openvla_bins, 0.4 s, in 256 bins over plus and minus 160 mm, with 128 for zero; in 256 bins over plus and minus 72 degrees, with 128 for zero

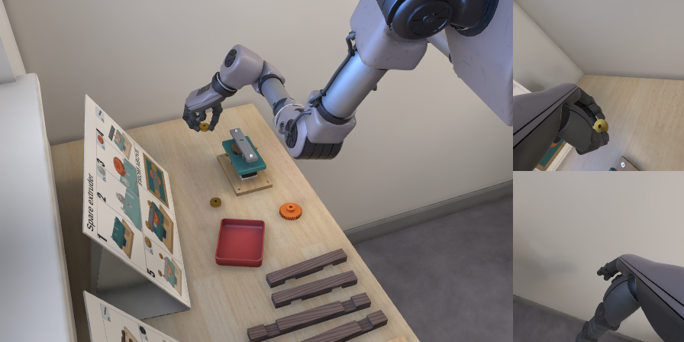R 315 -272 1470, 0 76 65, -20 -64 74, 96, tips 15 -12 123, 26 105 124, 5 106 125, -16 106 122, -40 102 103. L -135 -118 1329, -1 77 64, 98 13 -13, 18, tips 15 -29 124, 22 -63 125, 5 -62 125, -12 -42 56, -28 -40 51. Base. Camera 1720, 0 -76 -65

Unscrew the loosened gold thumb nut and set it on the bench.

128 128 128 128 128 128 255 128 128 128 128 128 128 128 128 128 128 128 128 128 128 128 99 158 164 128 153 149 9 128 128 128 128 128 128 128 128 128 128 128 128 128 128 128 128 128 128
